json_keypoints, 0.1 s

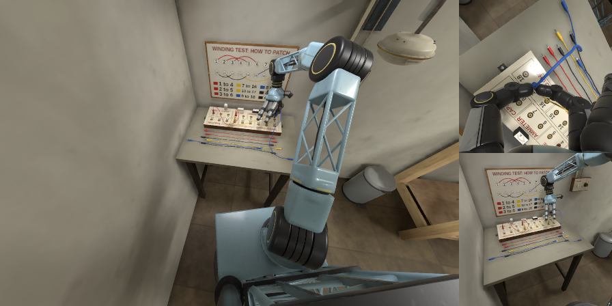R 753 -185 124, -35 -4 -93, -56 81 17, 3, tips 0 -16 158, 30 126 156, 0 10 160, -30 126 156. Base. Camera 14 195 786, 58 -7 -81, -12 -99 0
{"arm": {"points": [795.2, -179.9, 235.7, 759.0, -194.3, 121.6, 746.3, -175.7, 125.6], "thumb": [0.0, -16.1, 158.4], "index": [30.3, 125.7, 155.8], "middle": [0.0, 10.2, 160.2], "ring": [-30.3, 125.6, 156.2]}, "base": [0.0, 0.0, 0.000]}

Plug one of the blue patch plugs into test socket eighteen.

{"arm": {"points": [805.2, -168.2, 211.3, 772.6, -197.1, 99.1, 761.3, -180.7, 99.9], "thumb": [0.0, -2.6, 149.7], "index": [30.3, 125.9, 155.6], "middle": [0.0, -11.0, 145.2], "ring": [-30.3, 127.5, 154.2]}, "base": [0.1, 0.0, 0.000]}
